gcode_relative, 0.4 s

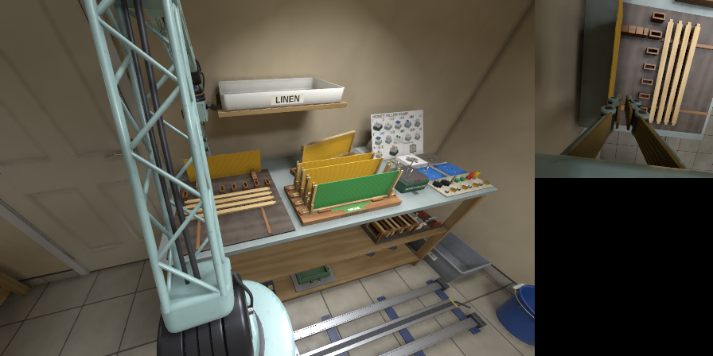R 33 -703 204, -1 2 -100, 2 100 2, 8. Base. Head -106 37. Camera -44 126 629, -22 -77 -60, -96 27 0

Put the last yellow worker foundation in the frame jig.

G91 G1 X-2.3 Y-31.6 Z-7.8 A0.0 B0.0 C0.0 S9.0
